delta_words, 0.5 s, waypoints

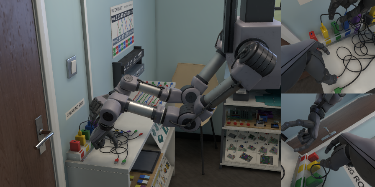R -229 638 1435, -59 73 -34, -27 -58 -77, 7, tips 21 28 125, 22 66 125, 5 34 76, -11 32 67, -26 33 61. L -166 721 1334, 31 92 23, 93 -25 -28, 46, tips 15 -5 123, 24 -89 124, 5 -44 74, -11 -40 66, -27 -38 59. Base. Camera 785, -1 34 94, 100 3 0

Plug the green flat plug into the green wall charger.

R right 1 up 1 near 13 tipnear 5 tipleft 1 open 1t501499499i500500500m500500501r500499501l500500500 L left 2 up 2 near 9 tipnear 3 cw 4 tipleft 4 close 1t500500500i500500500m500500500r500500500l500500500 B500499500
